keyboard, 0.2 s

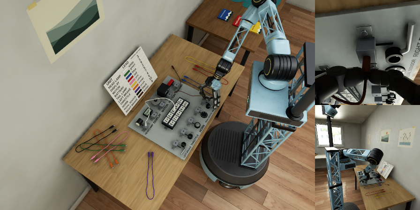R 352 1589 1044, -35 87 -36, 72 0 -70, 5, tips 0 -17 158, 30 104 172, 0 11 160, -30 105 171. Base. Camera 1657, 0 85 53, 100 0 0

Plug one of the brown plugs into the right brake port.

> d1 f1 w1 x5 thumb 0 1 -1 index 0 -3 2 middle 0 -2 -1 ring 0 -5 2
